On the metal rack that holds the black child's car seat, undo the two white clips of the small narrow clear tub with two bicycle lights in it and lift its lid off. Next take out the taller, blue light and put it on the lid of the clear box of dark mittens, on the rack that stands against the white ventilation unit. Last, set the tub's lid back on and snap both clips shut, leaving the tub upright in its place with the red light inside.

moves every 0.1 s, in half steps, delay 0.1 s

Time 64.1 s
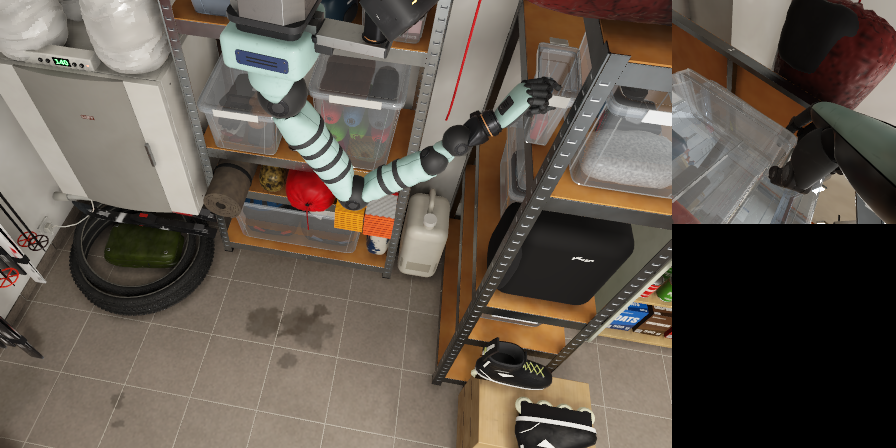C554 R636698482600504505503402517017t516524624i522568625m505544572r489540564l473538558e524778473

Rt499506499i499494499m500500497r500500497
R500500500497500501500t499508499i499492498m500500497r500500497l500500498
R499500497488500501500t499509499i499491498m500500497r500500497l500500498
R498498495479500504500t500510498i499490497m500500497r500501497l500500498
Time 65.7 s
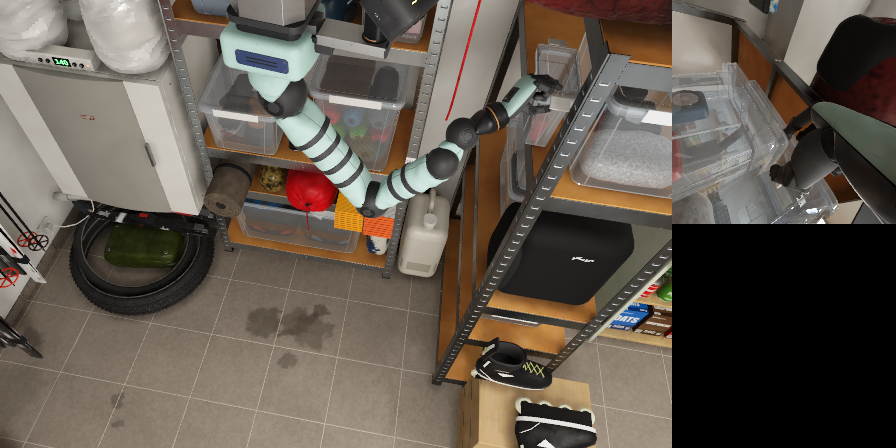C554 R636694479599516501512421560015t515526624i522568625m505544564r488541556l473539552e535769460

R498494495t500499500m500500502r500500503l500500502
Rt500498500i500501500m500499505r500499505l500499504
R500500500m500500506r500499505l500499505
Rr500499504
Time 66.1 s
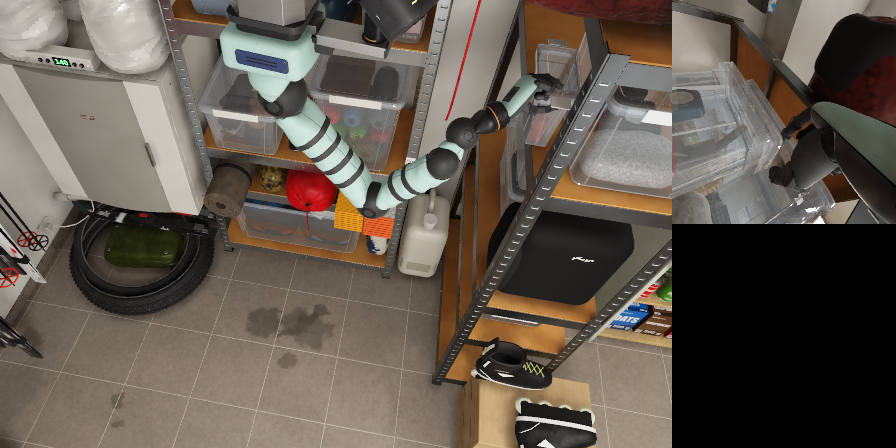C554 R635693478599516501512421560018t515524624i522569625m505543568r489541561l473538555e536768459

Rt500497500i500503500m500500503r500500503l500500502
R500502500t500494500i501506500m500500503r500500503l500500502
R496502500t500498500i500503500
R475504502t500496500i501504500m500500502
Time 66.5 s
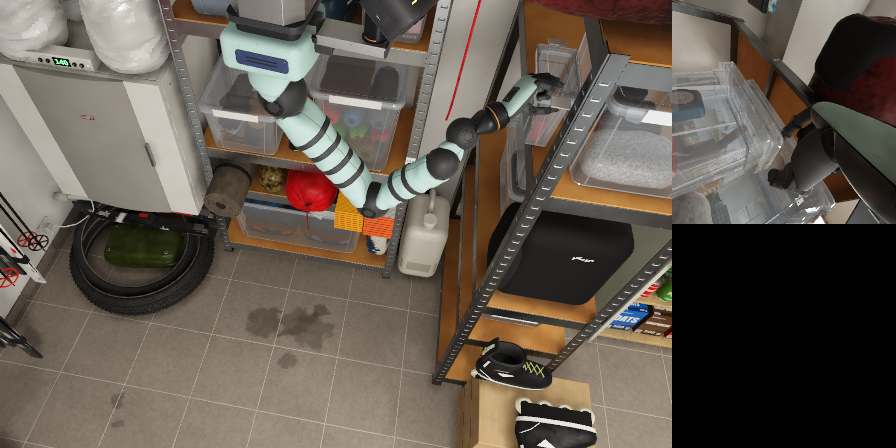C554 R635694478599516501512421560024t515519624i523574625m505543573r489540565l473538559e536768459

R455504504t500494500i501506500
R440504507t500490500i501509500
R440502508
R460500507
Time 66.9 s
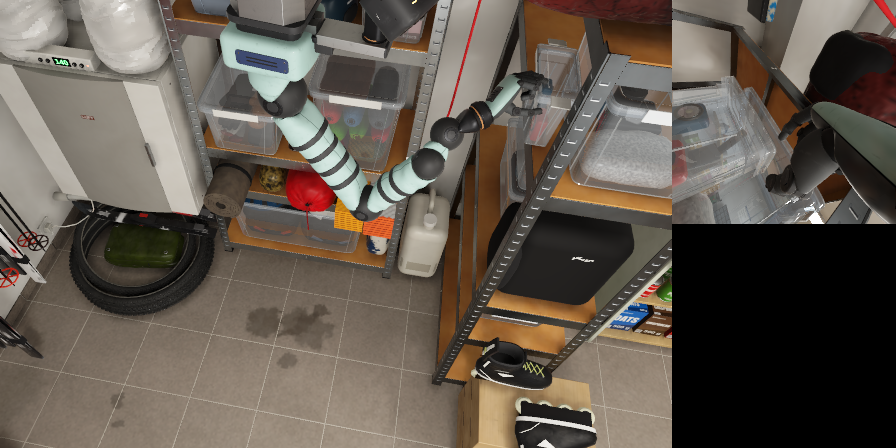C554 R625694480599516501512421560036t515512624i524581625m505543574r489540565l473538559e532771459

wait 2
Rr500500501
hold
Ri500500501
hold
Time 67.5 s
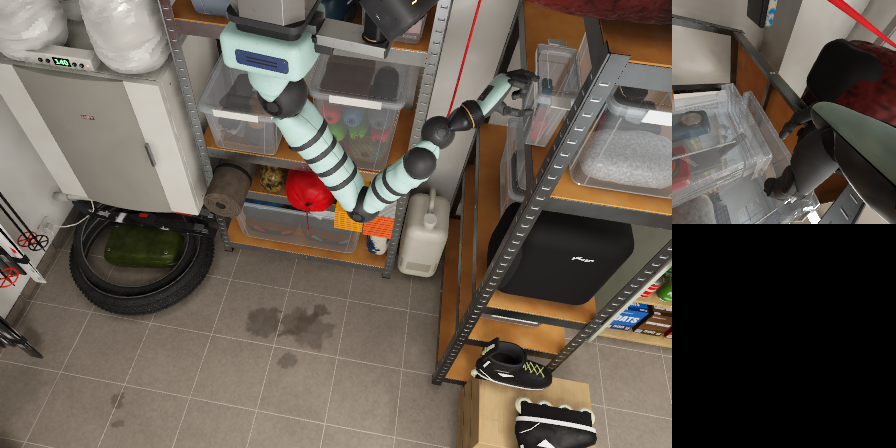C554 R622694480599516501512421560040t515509624i524583626m505543574r489540566l473538559e530773458

hold
R487500499509496504500t500498501i500502500
R478500499522492510500t500495501i501506500
R483502499534488513500t500492500i501509500
R495502498544484515500t500490500i501510500
